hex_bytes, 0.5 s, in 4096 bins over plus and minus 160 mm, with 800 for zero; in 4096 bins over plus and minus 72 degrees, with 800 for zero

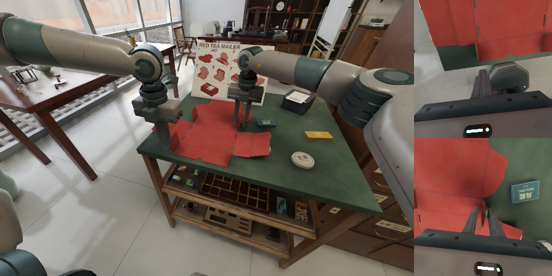R 146 399 565, 0 100 0, 95 0 -31, 28. L -137 363 382, 0 100 0, 95 0 -31, 0. Base. Head 13 41. Camera 432, 0 65 76, 100 0 0

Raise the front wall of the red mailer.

5607A37E5800800800C7C81D7FB80F800800800FFF800800800800800
